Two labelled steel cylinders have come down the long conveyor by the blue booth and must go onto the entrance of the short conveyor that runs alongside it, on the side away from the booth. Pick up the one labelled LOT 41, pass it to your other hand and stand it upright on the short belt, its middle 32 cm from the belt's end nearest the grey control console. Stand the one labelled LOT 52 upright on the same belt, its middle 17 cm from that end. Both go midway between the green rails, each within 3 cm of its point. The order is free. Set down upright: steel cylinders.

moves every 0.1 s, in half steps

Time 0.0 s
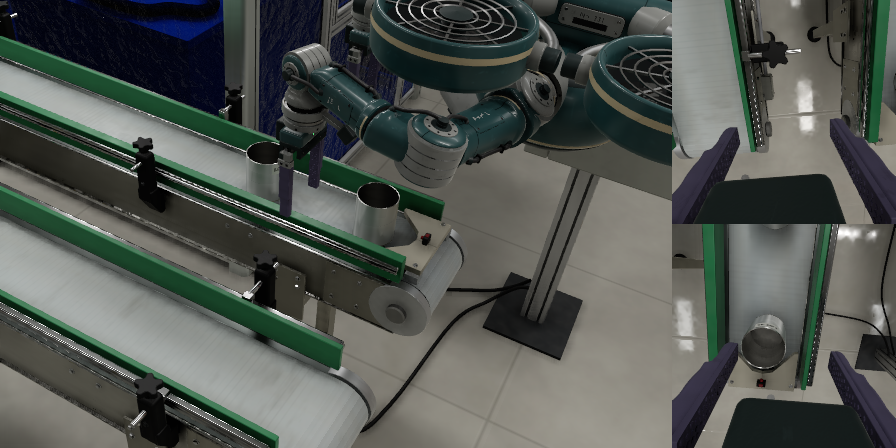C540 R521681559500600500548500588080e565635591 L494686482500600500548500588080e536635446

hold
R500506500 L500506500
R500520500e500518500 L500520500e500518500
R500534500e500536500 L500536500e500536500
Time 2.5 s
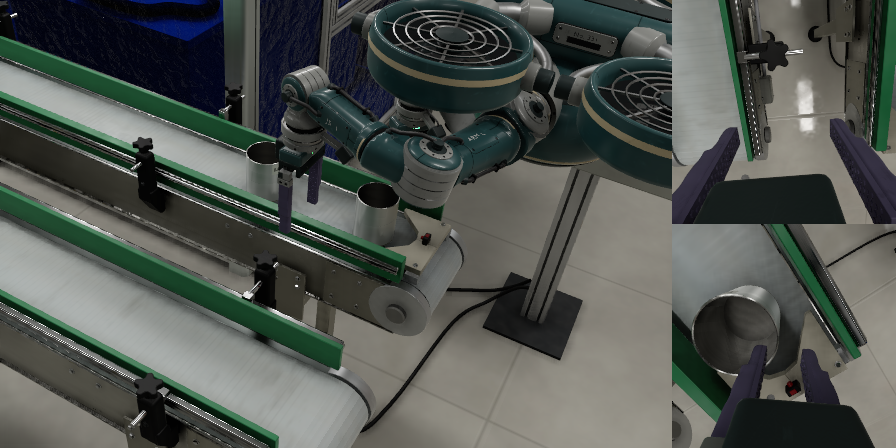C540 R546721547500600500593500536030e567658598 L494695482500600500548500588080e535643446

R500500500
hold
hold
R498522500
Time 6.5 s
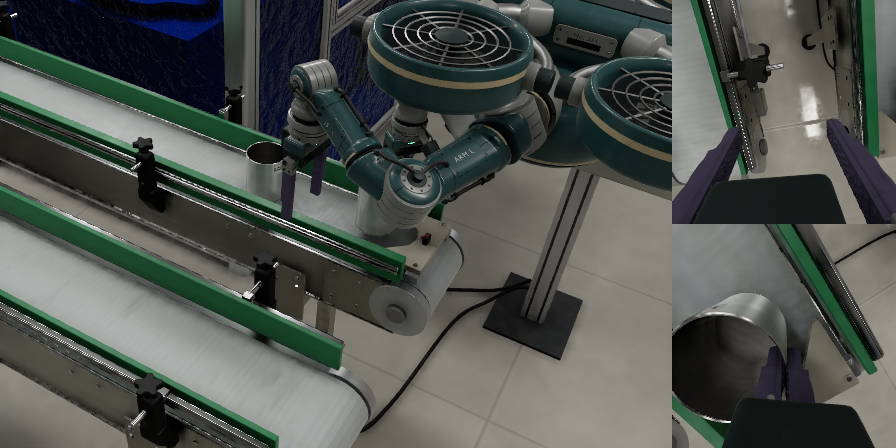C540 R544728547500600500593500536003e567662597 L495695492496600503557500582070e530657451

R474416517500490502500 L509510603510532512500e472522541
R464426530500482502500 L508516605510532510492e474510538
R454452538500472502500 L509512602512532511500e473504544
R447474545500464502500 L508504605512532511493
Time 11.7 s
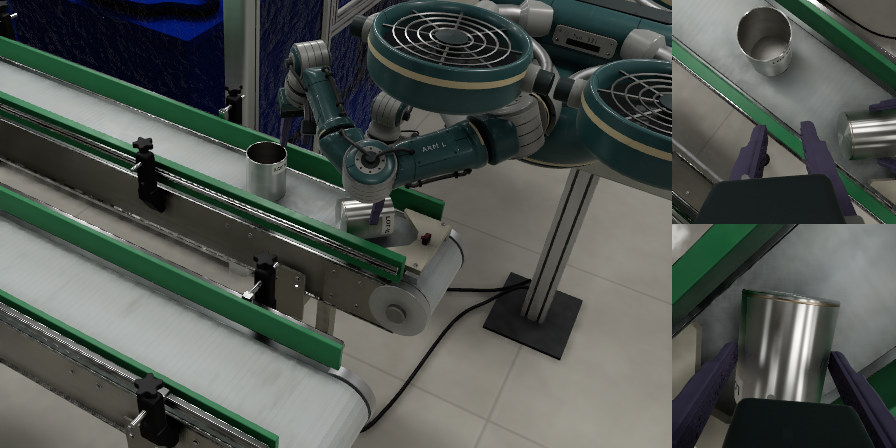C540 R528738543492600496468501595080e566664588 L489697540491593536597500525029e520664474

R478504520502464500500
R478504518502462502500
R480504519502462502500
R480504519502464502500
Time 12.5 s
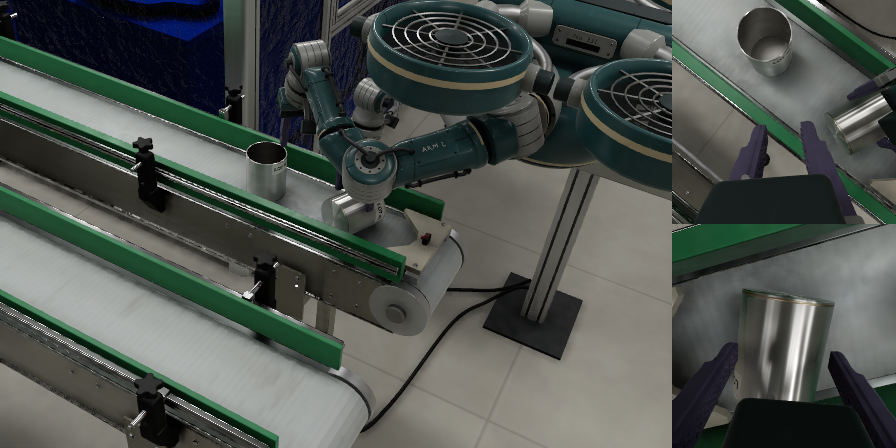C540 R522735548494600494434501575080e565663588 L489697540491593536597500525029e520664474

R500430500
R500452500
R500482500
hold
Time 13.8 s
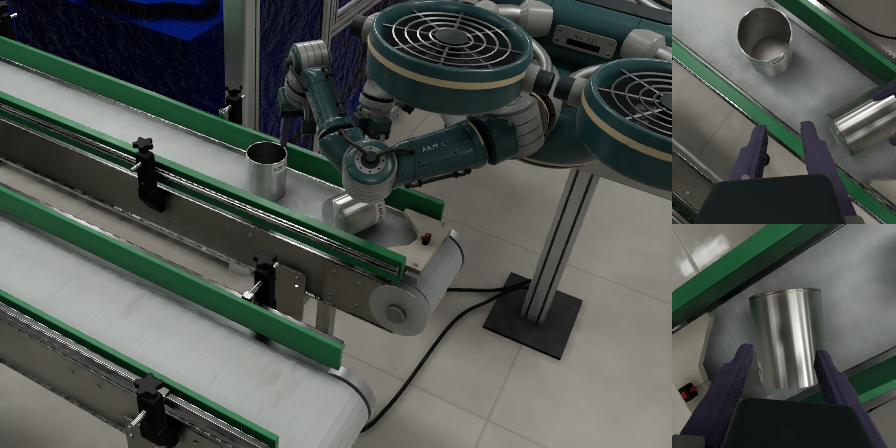C540 R525724549489597477460516590054e569659602 L489697540491593536597500524029e520664474

R507494503480534500500
R507496503480534500500
R507496503478534498500
R507498503478534498500
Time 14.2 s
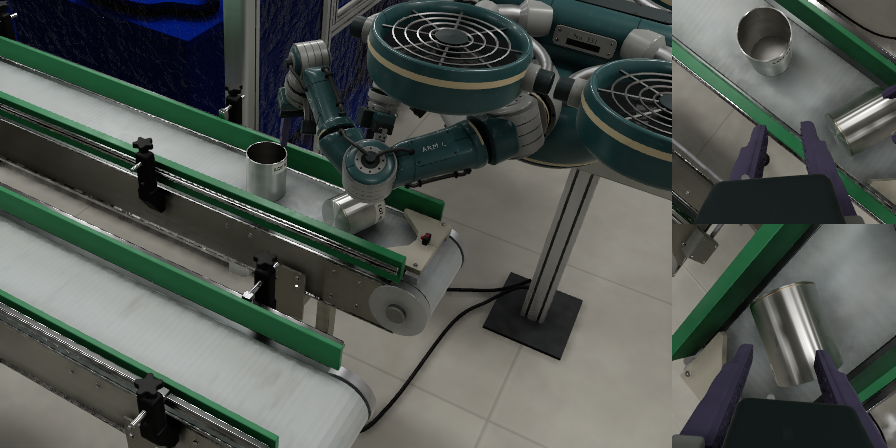C540 R526723550482592467483531594054e574661610 L489697540491593536597500524029e520664474

R507498503478534500500
R507500503478534500500
R507502505478534500500
R507504505480534500500
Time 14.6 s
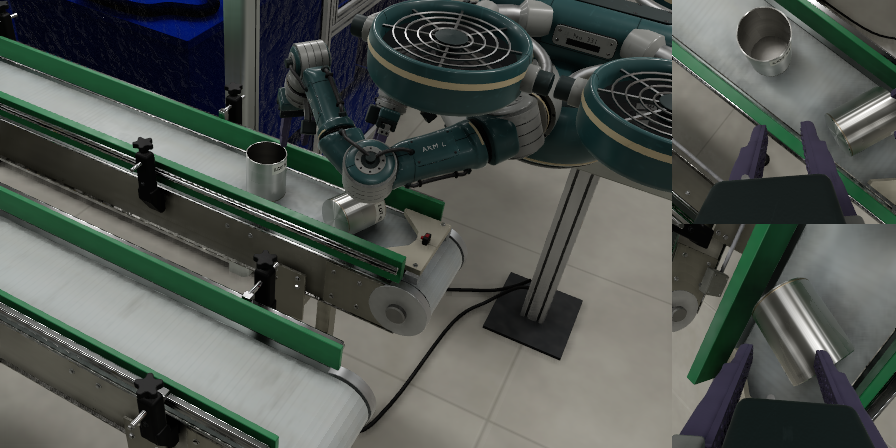C540 R528723550473586458506545589054e580665617 L489697540491593536597500524029e520664474

R507504505480534500500
R507504505478534500500
R507504507478534500500
R507506507478534500500
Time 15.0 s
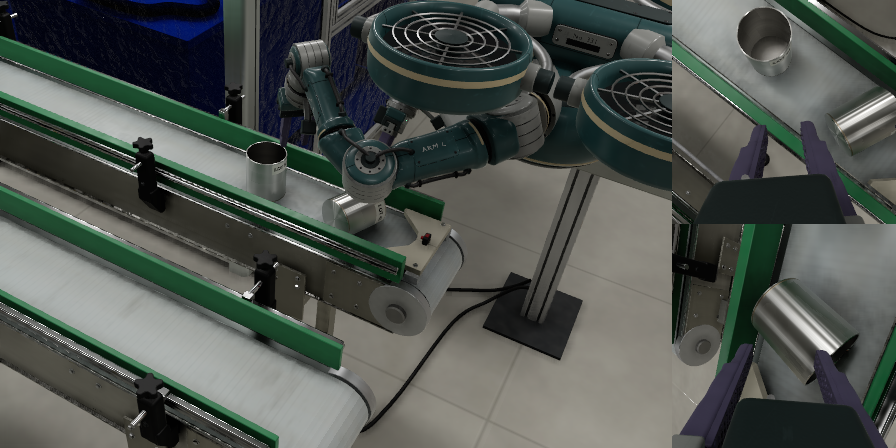C540 R529724552462580453527558577054e588670622 L489697540491593536597500524029e520664474

R505508505480534500500
R505510507480534500500
R507508507478534500500
R506510509478534500500
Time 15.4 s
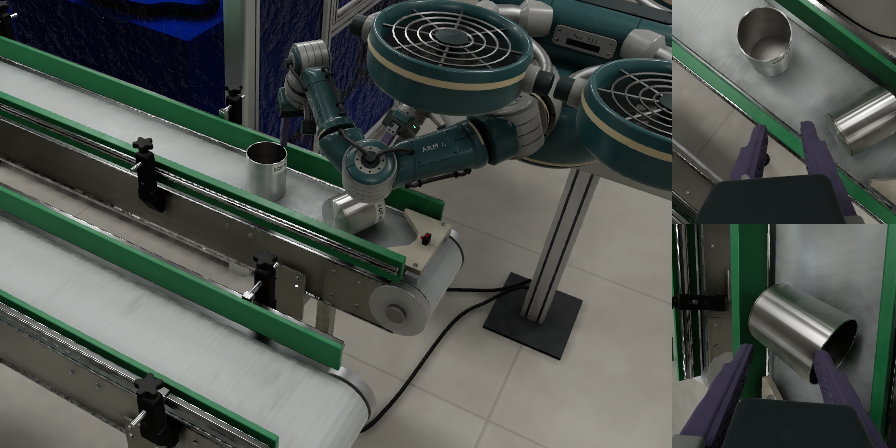C540 R530726553450572452543569558054e596677624 L489697540491593536597500524029e520664474

R507510507478534500500
R505508505484528501500
R501504504492514500500
hold
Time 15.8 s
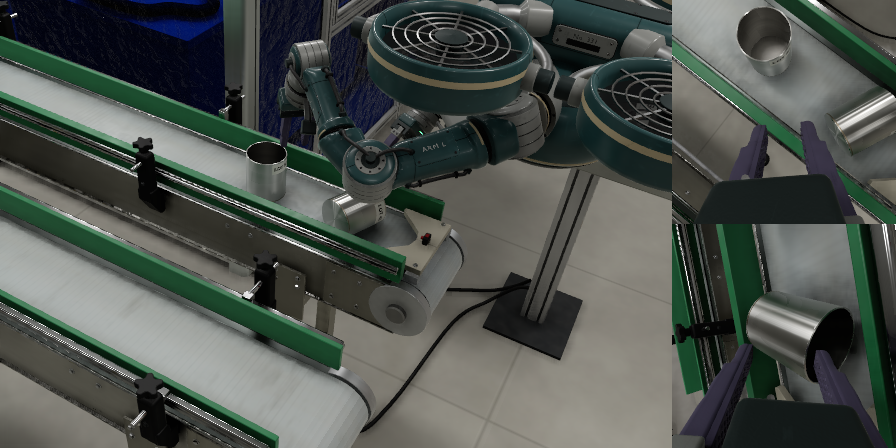C540 R531727554441567454553574541054e603684624 L489697540491593536597500524029e520664474

hold
hold
R494512491
R483524482
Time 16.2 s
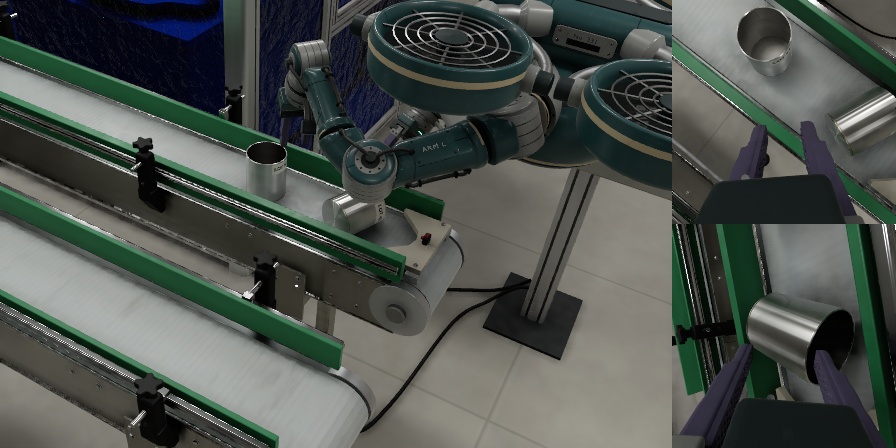C540 R531728554441567454553574541054e602684623 L489697540491593536597500525029e520664474

R476532475
R472532476
R474530479
R479524484500500500503
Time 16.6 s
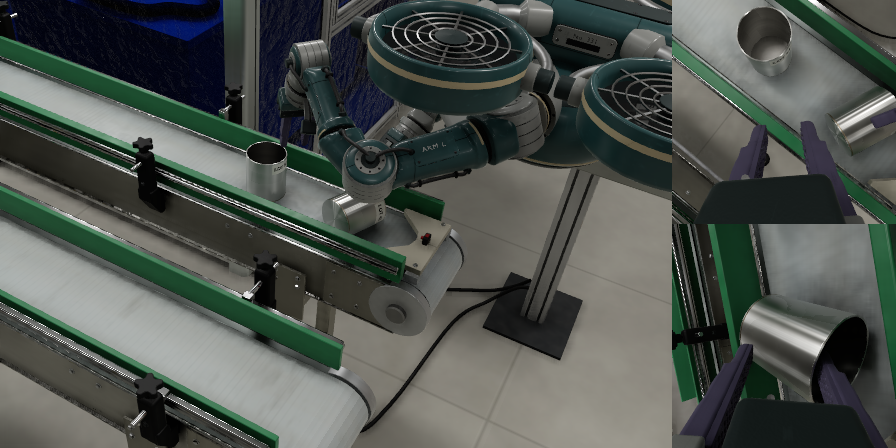C540 R526734550441567454553574541054e598688617 L489697540491593536597500525029e520664474

R486510489
R491496492500500500495
R489486494
R487482491500500500486
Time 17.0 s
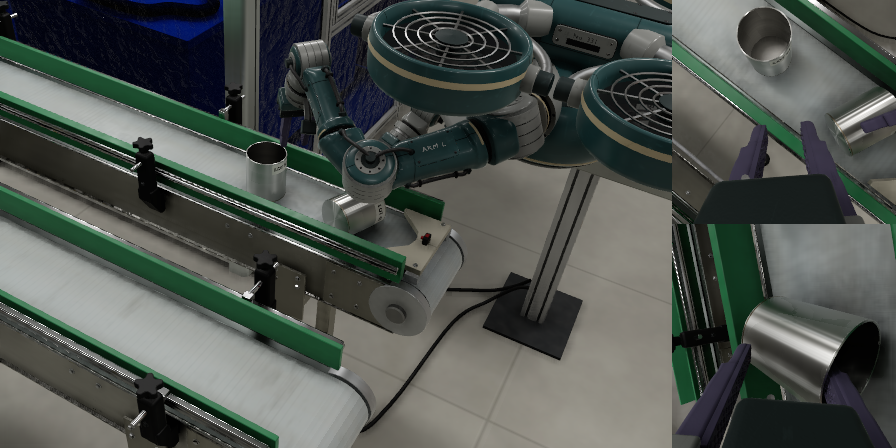C540 R523735547442567454553574541057e595688615 L489697540491593536597500524029e520664474

R486480489
R486480487500500500484
R488484489
R488484489500500500494
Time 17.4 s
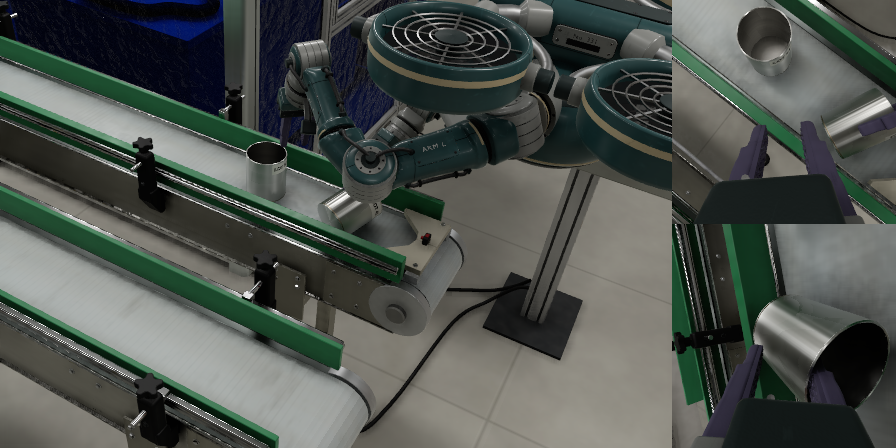C540 R520731545442567454553574541036e592687614 L489697540491593536597500525029e520664474

R485486491
R486486489500500500495
R486488489
R488488489500500500495
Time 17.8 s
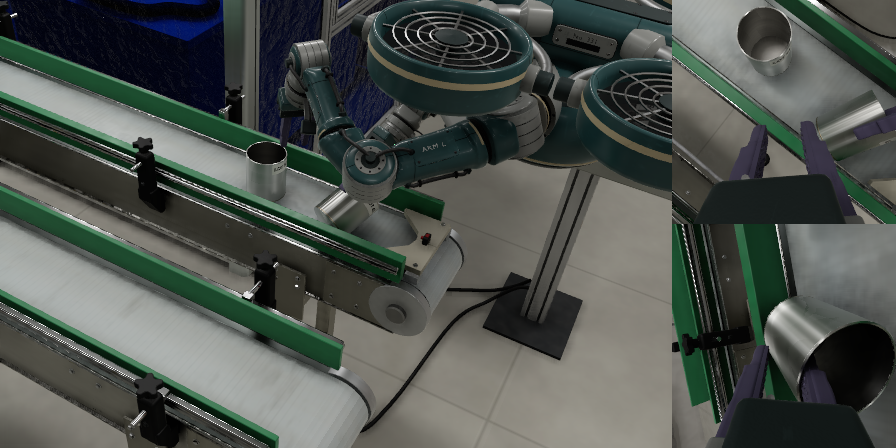C540 R518729543442567454553574541026e589686612 L489697540491593536597500525029e520664474

R487492491
R487494491500500500495
R489496492
R491496492500500500483
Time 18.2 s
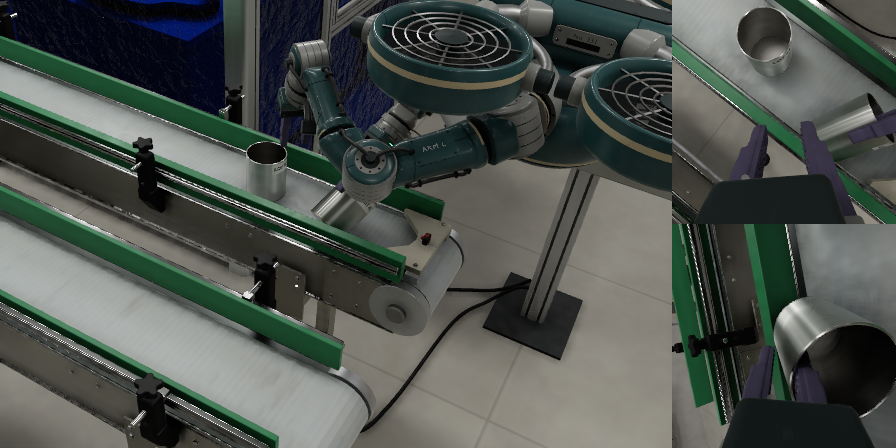C540 R515727541442567454553574541016e587686610 L489697540491593536597500525029e520664474

R496500497
R502502500
hold
hold
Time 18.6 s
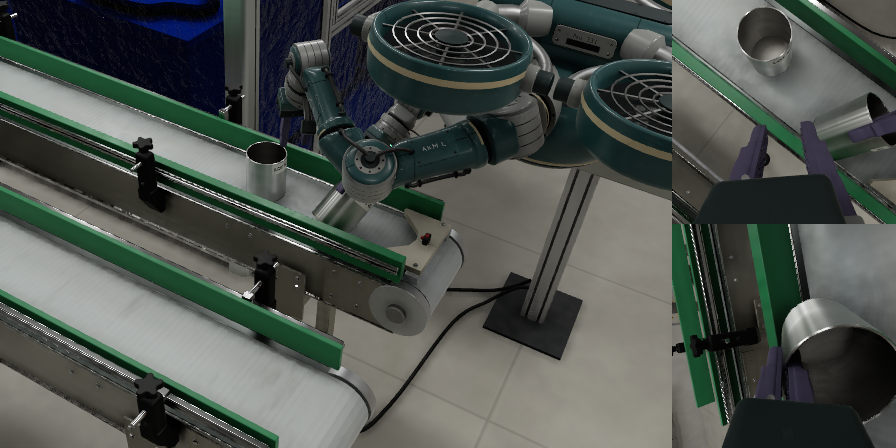C540 R514727541441566454552575541003e587686610 L489697540491593536597500524029e520664474

hold
R505502505511500488500
R507500505519500477500
R509498506522500472500
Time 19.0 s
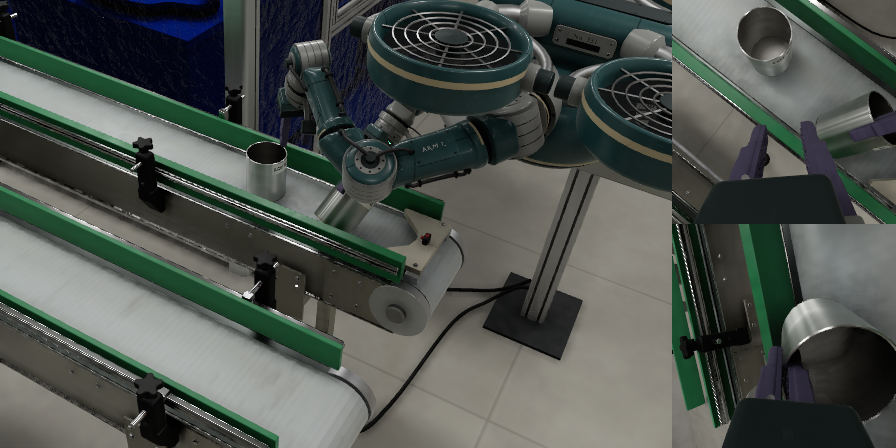C540 R515727541447574458558568546003e583683609 L489697540491593536597500525029e520664474

R509496504519500475500
R508494502519500477500
R506498503521500476500
R507504503521500476500
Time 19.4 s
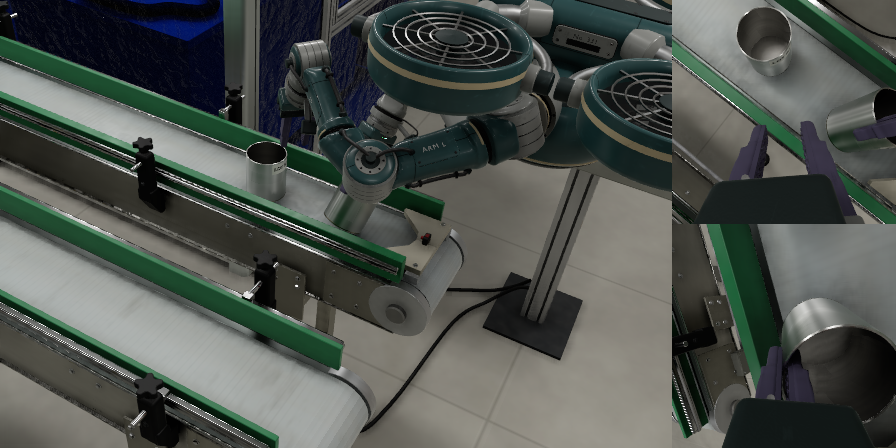C540 R517727542462588470569548554003e575676603 L489697540491593536597500525029e520664474

R509510506519500475500
R509512506519500475500
R509514506521500476500
R511512506521500476500
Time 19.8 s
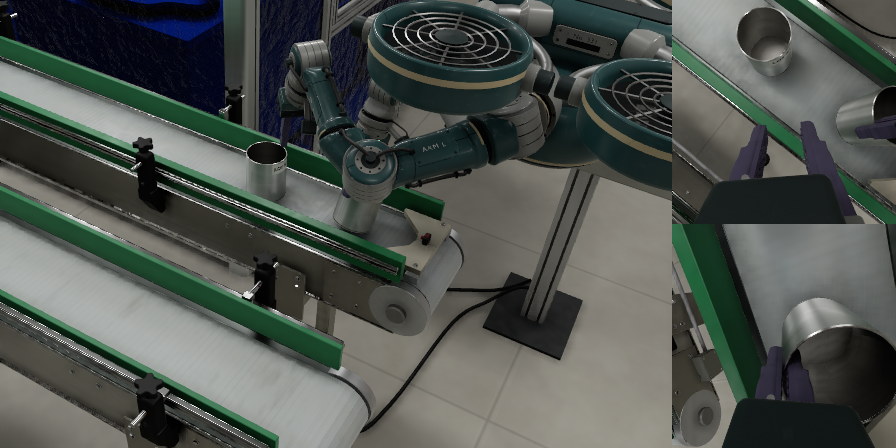C540 R519730543477596482575529559003e569671594 L489697540491593536597500525029e520664474

R513514507521500476500
R513518509521500476500
R511520508519500475500
R507510505513500484500
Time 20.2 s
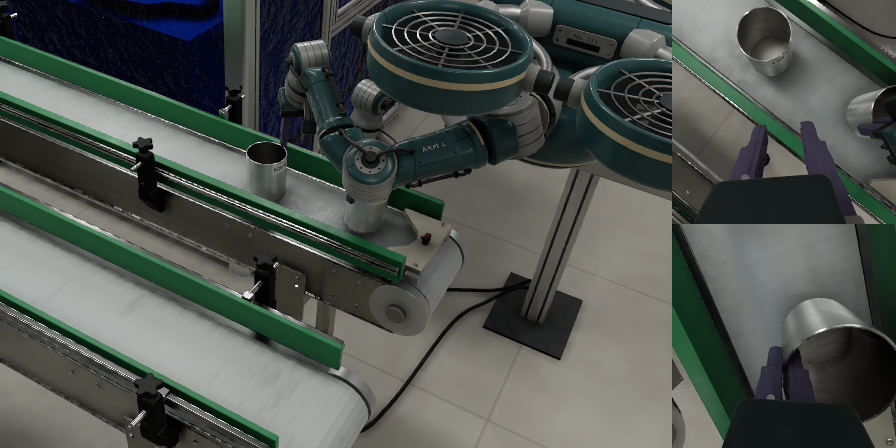C540 R522735545497600498579504562003e566669581 L489697540491593536597500525029e520664474

hold
hold
hold
R500498500500500498500
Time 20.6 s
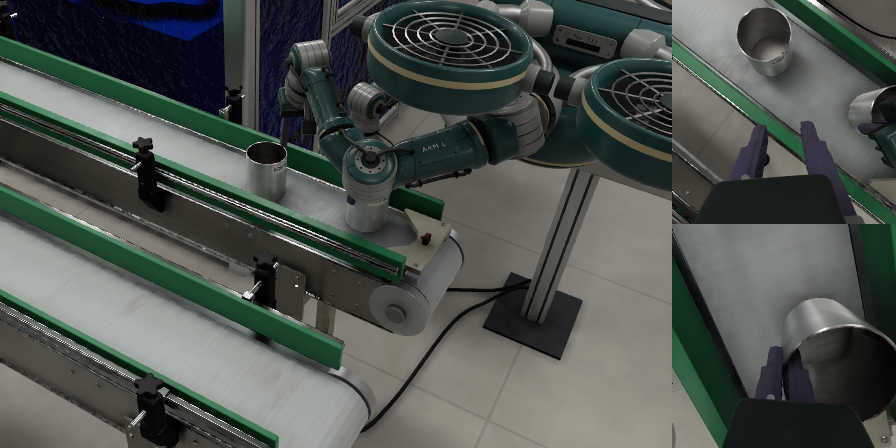C540 R522735545499600500579501562003e566668579 L489697540491593536597500524029e520664474

hold
hold
hold
R500500500
R500504500
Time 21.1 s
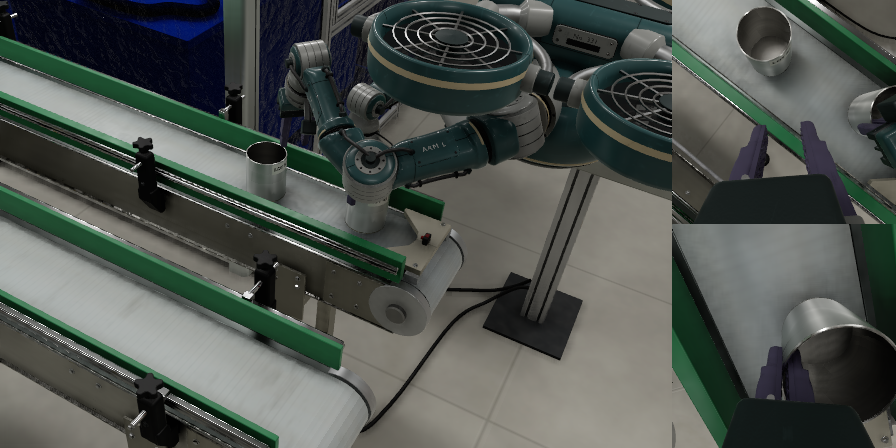C540 R522736545499600500579501562003e566669579 L489697540491593536597500525029e520664474

R500506500
R502506502500500498521
R502504502
hold
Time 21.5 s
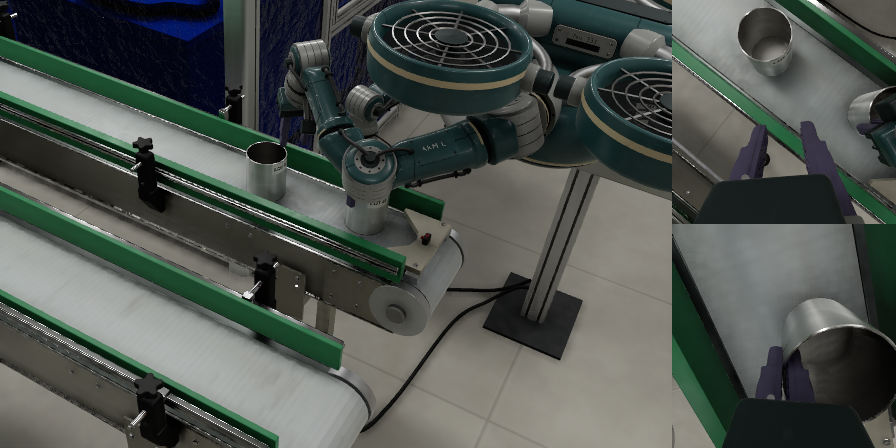C540 R522737545500600499578500562003e566669578 L489697540491593536597500525029e520664474

hold
hold
hold
R498500500
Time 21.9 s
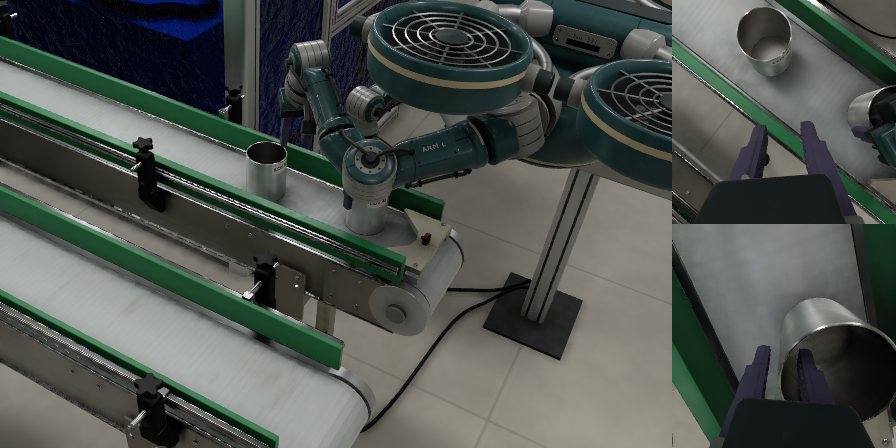C540 R522737545500600500578500562023e566669578 L489697540491593536597500525029e520664474

hold
hold
hold
R500474500
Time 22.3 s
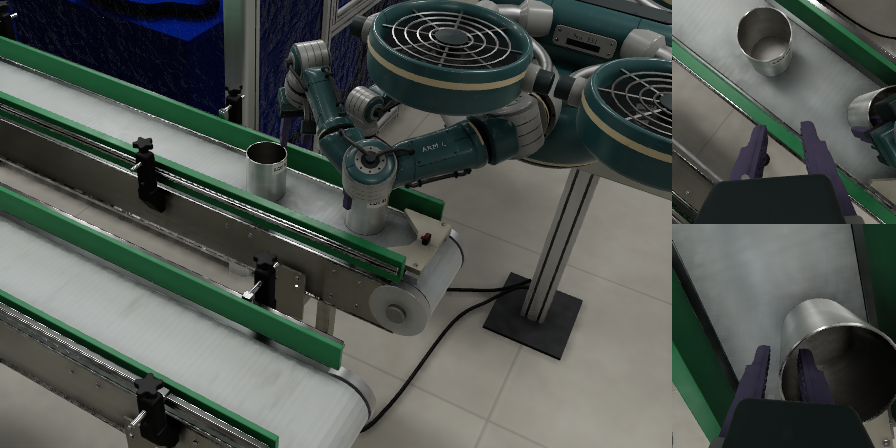C540 R522737545500600500578500562024e566669578 L489697540491593536597500525029e520664474

R500450500
R502434502500502500500
R506432503500504500500
R513450505500510500500
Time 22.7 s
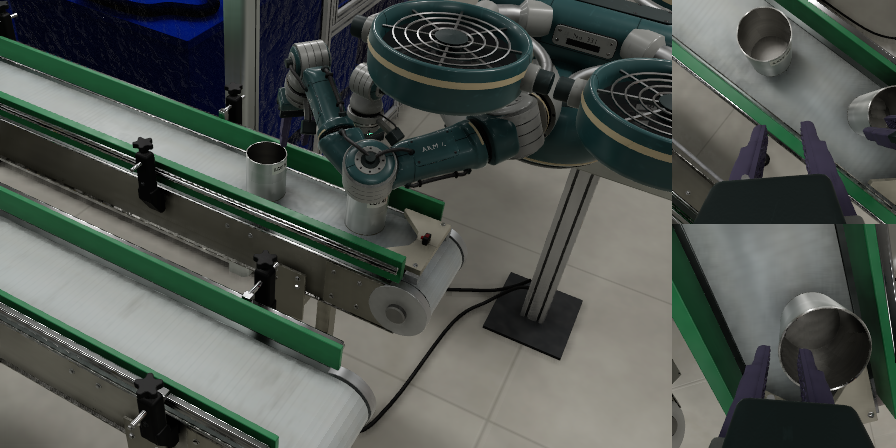C540 R523723545500600500580500560024e565664581 L489697540491593536597500524029e520664474

R521472508500516500503
R532492512500524498500
R540498516500530498504e511518539
R545500519500532500500
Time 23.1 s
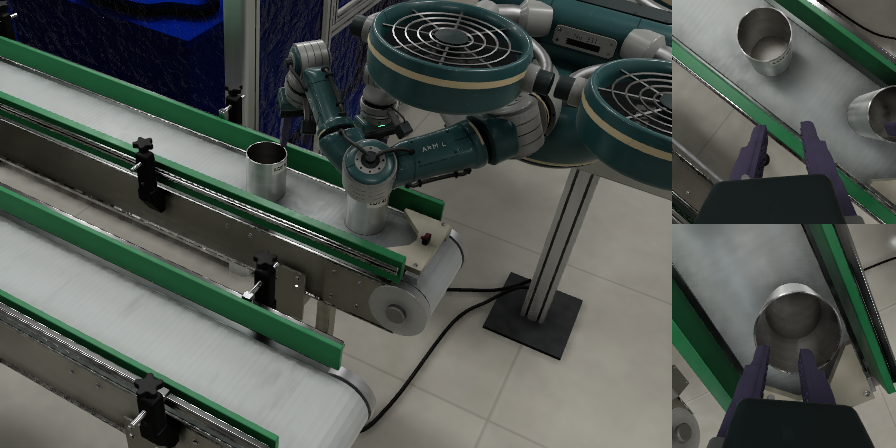C540 R530721548500600500589500545028e566664589 L489697540491593536597500524029e520664474

R547500519500534500504
R547502519500534498500
R545502519500534498500
R536500515500528498500
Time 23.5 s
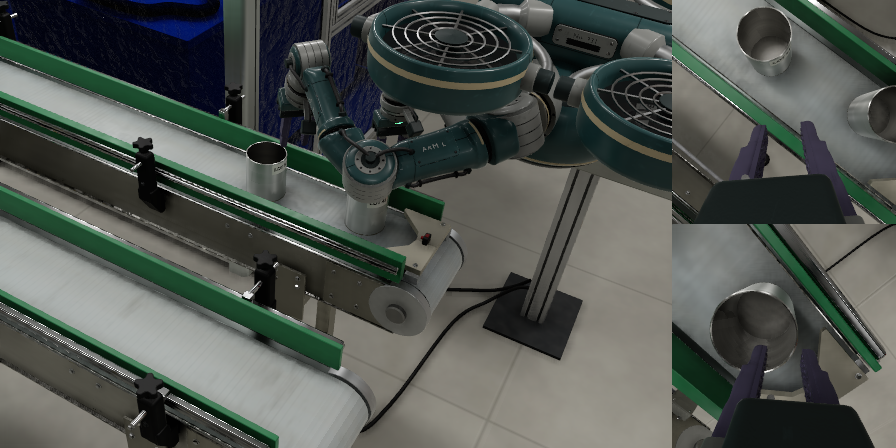C540 R539722552499600500597501522029e569668597 L489697540491593536597500524029e520664474

R526500511500520498500
R513500505e504496513
R506500501
hold
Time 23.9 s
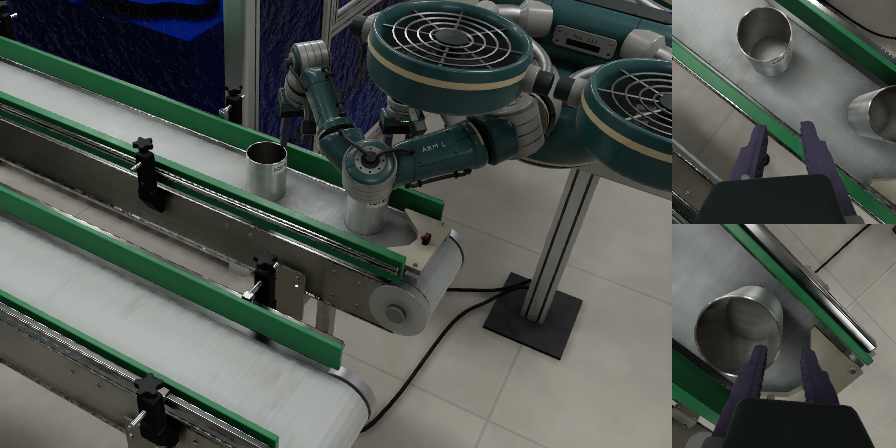C540 R542721553500600500599500516029e570668600 L489697540491593536597500525029e520664474

R500500500500500500500
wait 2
R500524500
R500546500
R502560500
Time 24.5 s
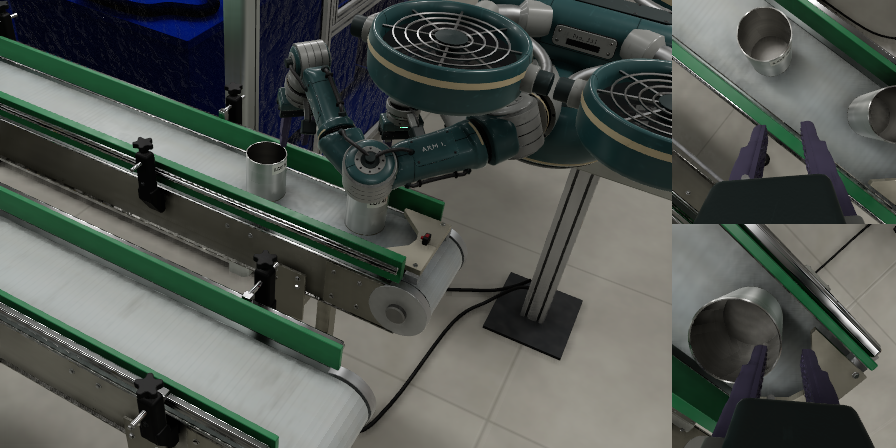C540 R542726553500600500599500516029e571670600 L489697540491593536597500525029e520664474

R500562500500500500471
R500552500
R500536500
R500520500
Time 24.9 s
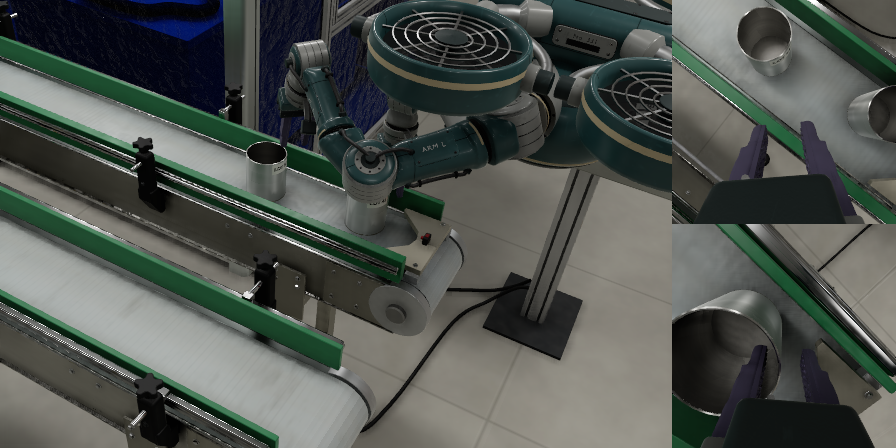C540 R542737553500600500599500516026e572675599 L489697540491593536597500525029e520664474

hold
hold
hold
hold
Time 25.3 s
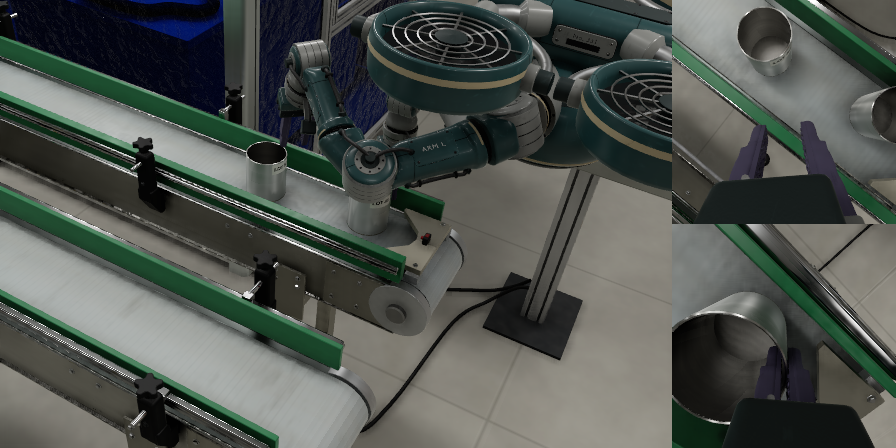C540 R542738553500600500599500516004e573675599 L489697540491593536597500525029e520664474

hold
hold
R498476502
R493452503
R487428504
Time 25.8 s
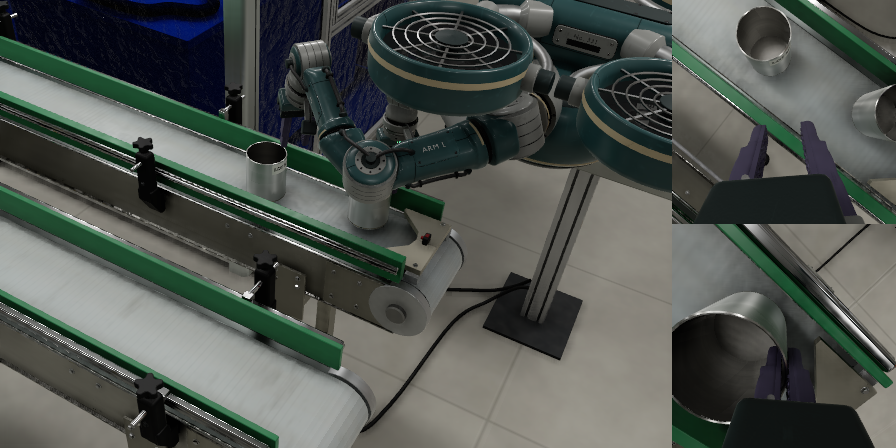C540 R541732553501600500599499516004e572673599 L489697540491593536597500525029e520664474

R487418506
R482416511500492502500
R475428515500482502500
R470448521500472502500
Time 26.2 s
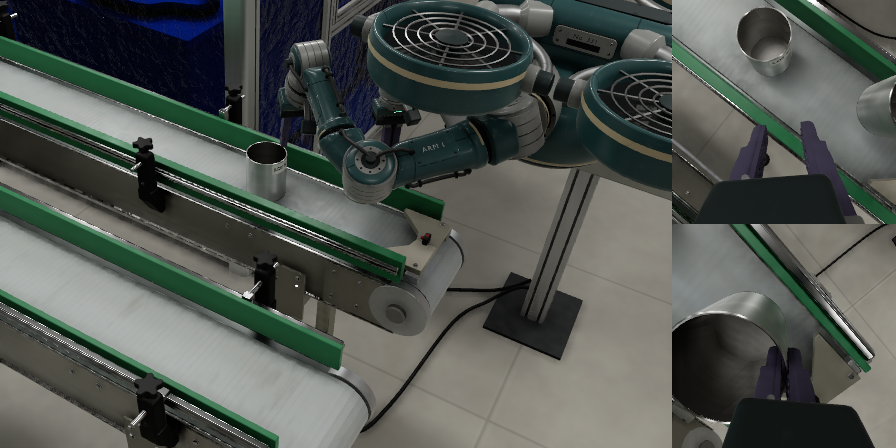C540 R538718555501600500598499522004e569664600 L489697540491593536597500525029e520664474

R469466525500468502500
R467480524500464502500
R467488522502464502500
R465492522502464502500
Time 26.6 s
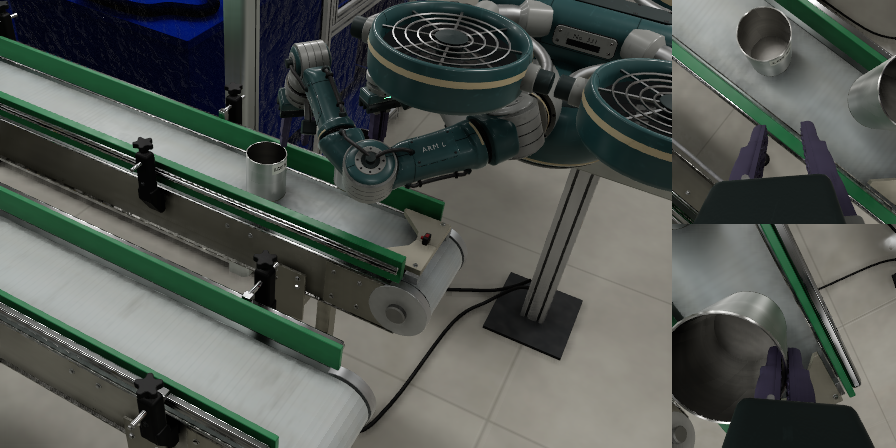C540 R532713560501600500589499546004e568660600 L489697540491593536597500525029e520664474

R467494522500464502500 L501500504
R465496522500464502500 L514500523
R466496520499464504500 L528500546
R464496519499464504500 L542500567
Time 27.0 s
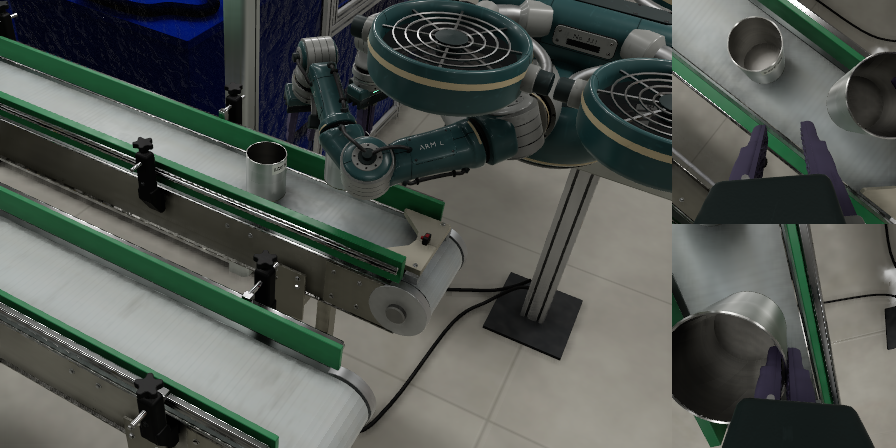C540 R525713564501600500574499567004e568658599 L492697545491593536597500524029e519665477

R466496520500464502500 L548500577
R468496516500468502500 L542498567
R473498511500474502500 L531500551
R484498507500486502500 L517500528
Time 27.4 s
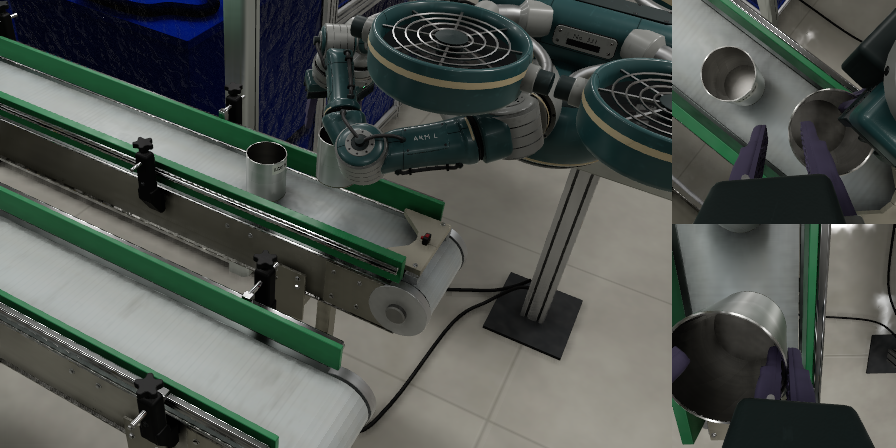C540 R518713568501600501556499583004e566656596 L501698559491593536597500525029e518666487

R493496503
hold
R498496500498500502500
R498496500
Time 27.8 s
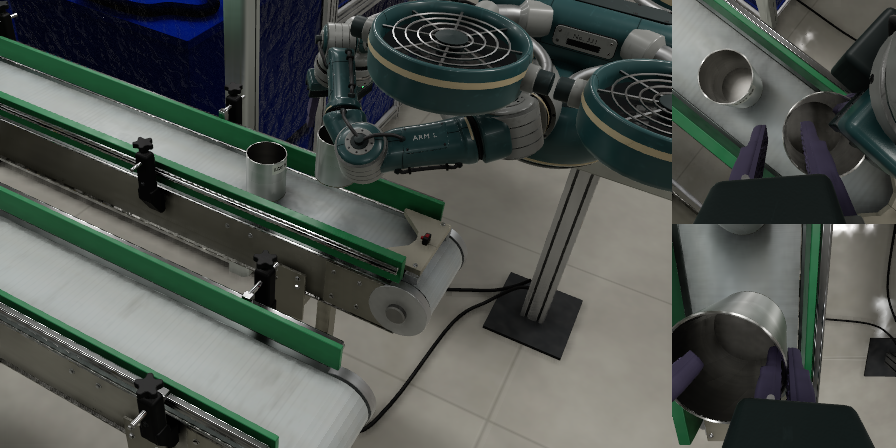C540 R518713568500600501555499583004e566656595 L502697559491593536597500525029e517666489

L500512502
L502536500
L502556500
L500566500
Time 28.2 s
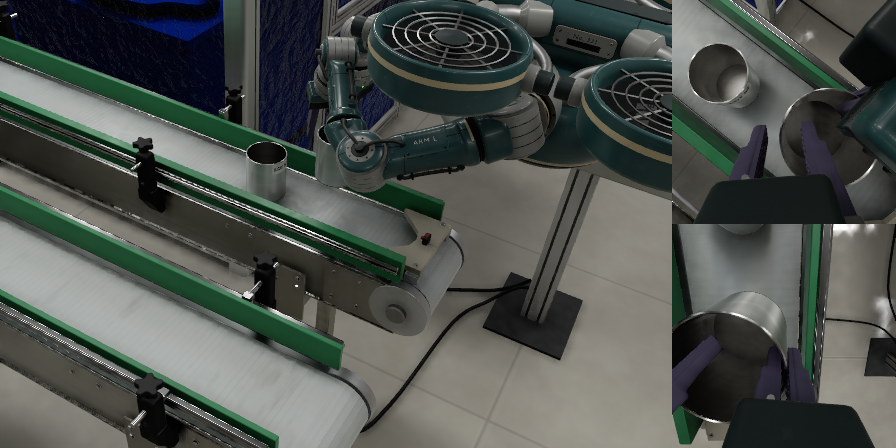C540 R518713568500600500555499583004e566656595 L502704559491593536597500525029e519669487

R498496500498500502500 L498562500500500500471
L498548500
L500530500
hold
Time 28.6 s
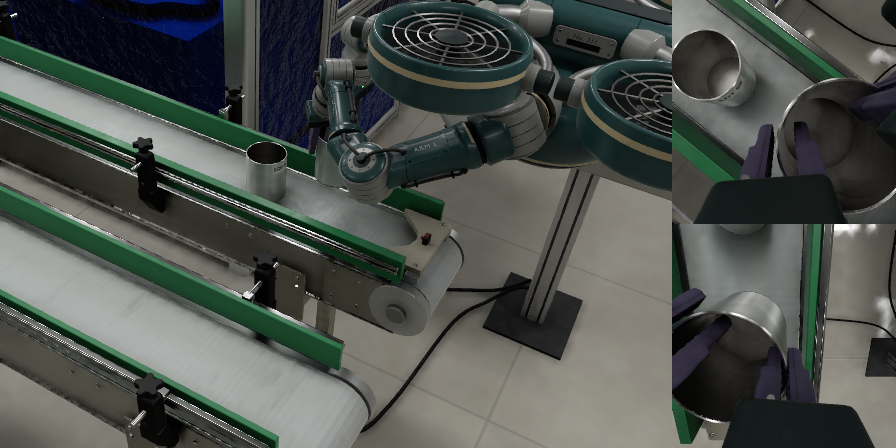C540 R518713568500600500555500583004e566656596 L502715559491593536597500525013e520674486

hold
hold
hold
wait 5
R498500500500500500512
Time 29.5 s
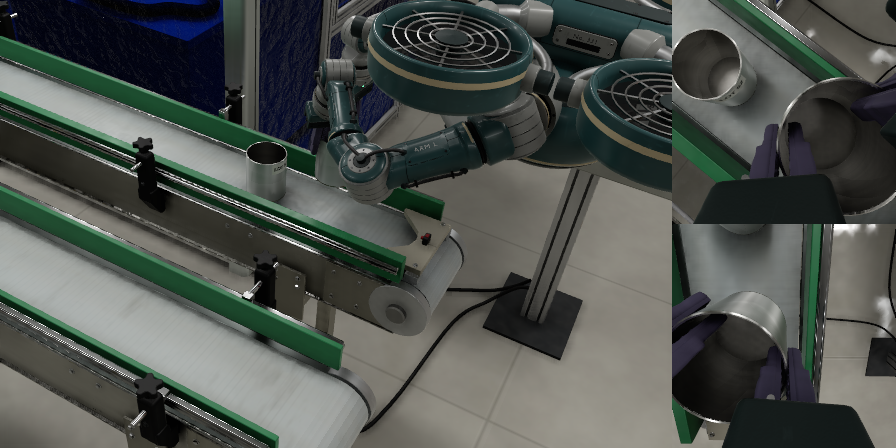C540 R518713568500600500555500583004e566656596 L502715559491593536597500525008e520674486

hold
hold
hold
hold
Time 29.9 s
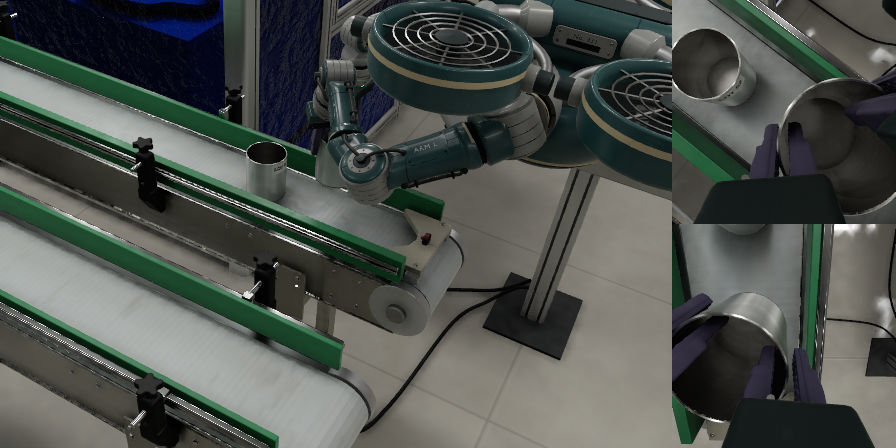C540 R518713568500600500556500583016e566656595 L502715559491593536597500524008e520674486

hold
R500488500500500500513
R500462500
R500442502
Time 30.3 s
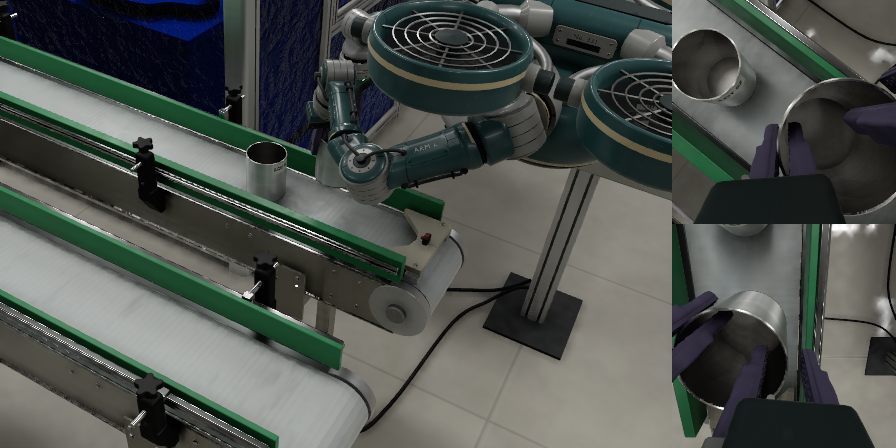C540 R518709568500600500556500583029e566654596 L502715559491593536597500524008e520674486

R501436504
R510446520502498502500
R521470541503496505500
R531490563505496507500
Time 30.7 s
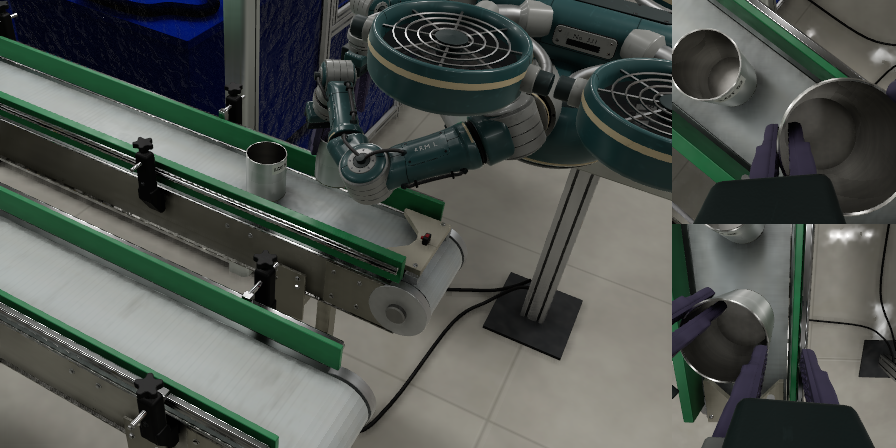C540 R521699574497600501554500584029e568649601 L502715559491593536597500524008e520674486

R539502581507494507500
R546506590507492507500e556500588
R547506593506492509500
R542504579504494509500
